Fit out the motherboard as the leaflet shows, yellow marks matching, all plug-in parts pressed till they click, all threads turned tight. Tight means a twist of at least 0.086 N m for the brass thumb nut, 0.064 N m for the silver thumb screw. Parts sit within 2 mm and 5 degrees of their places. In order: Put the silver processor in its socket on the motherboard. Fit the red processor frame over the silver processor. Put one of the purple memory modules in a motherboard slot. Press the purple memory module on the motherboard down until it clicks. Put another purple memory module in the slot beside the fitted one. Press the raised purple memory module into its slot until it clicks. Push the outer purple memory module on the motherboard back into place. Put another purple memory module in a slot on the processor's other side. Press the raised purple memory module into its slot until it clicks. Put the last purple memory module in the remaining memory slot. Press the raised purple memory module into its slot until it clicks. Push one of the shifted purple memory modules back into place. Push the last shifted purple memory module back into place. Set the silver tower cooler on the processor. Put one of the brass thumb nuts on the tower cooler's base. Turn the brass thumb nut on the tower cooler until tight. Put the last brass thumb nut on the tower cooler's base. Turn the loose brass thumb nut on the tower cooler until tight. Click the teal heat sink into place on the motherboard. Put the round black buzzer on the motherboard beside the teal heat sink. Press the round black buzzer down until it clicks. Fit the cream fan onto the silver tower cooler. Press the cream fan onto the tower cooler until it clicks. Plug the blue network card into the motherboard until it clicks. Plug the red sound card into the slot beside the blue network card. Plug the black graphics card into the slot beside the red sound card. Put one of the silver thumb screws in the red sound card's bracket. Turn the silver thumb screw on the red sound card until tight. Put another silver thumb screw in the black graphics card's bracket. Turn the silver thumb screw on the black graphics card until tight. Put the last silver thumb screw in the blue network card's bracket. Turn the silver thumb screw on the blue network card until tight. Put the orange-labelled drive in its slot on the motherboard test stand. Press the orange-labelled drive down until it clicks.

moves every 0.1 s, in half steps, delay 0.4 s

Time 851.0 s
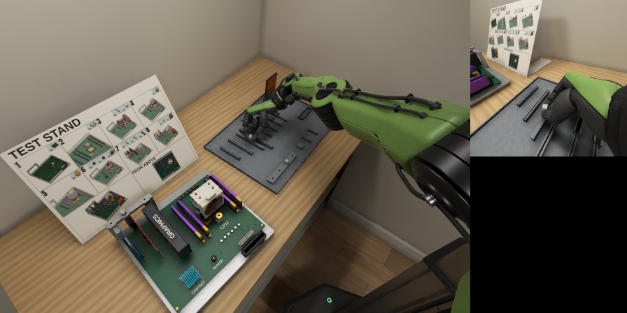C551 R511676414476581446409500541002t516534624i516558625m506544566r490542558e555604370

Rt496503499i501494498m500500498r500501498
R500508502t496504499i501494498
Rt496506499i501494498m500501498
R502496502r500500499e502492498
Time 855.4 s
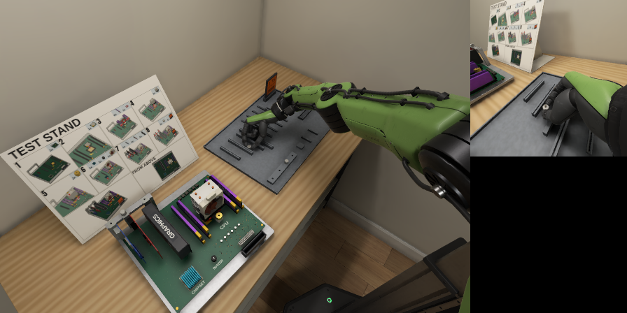C551 R509680408475580445409499541002t515535623i516560624m507544567r490541559e557603368

R475456521516478493500t500504499
R465460528525480489500
R458476532531486487500t500505499
R454486534533490488500i501495499m500500499r500501499
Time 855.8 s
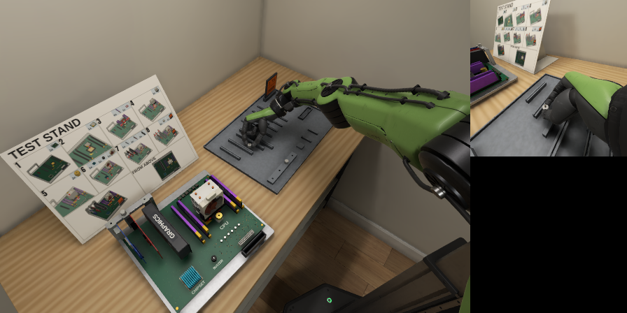C551 R509677408479581445406500535002t516535623i516560624m507545565r490542558e557601370

R452490534535494490500
R450492538536498494500t501506498i501494498
R448494540536502498500i501494498
R450494544536508502500r500500499
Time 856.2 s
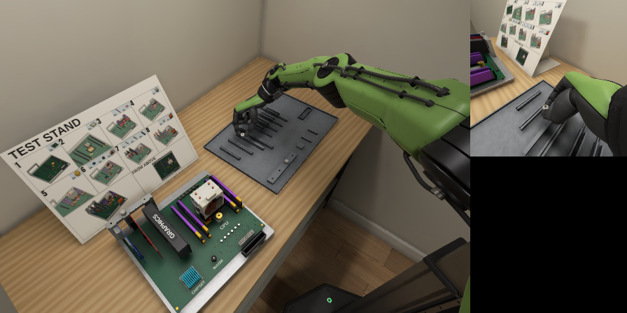C551 R502670415493591460403502523002t516535623i516560625m507545564r490542557e554590375

R450494546534512506500m500500499
R454496544534514508500
R456498540532516508500
R460500534532518508500
